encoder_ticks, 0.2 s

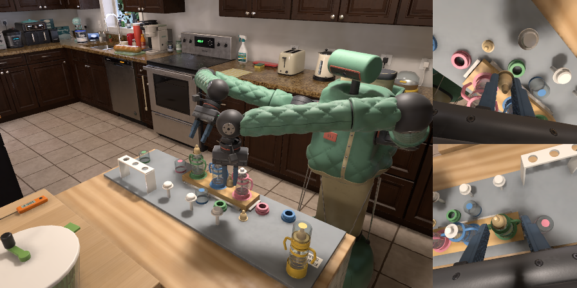R joints 132 70 -113 123 80 -73 54, 717 -385 198, 63 0 -78, -1 -100 0, 53. L joints 120 8 -111 77 -58 82 -89, 825 -142 146, 0 0 -100, 49 -87 0, 22. Torso joints 484. Base. Camera 1521 376 721, -69 -57 -45, -63 78 -1
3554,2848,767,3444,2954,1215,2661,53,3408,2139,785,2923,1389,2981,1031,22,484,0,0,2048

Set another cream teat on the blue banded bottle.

3548,2888,765,3497,2838,1267,2709,53,3423,2110,802,2923,1406,2988,1063,17,484,0,0,2048
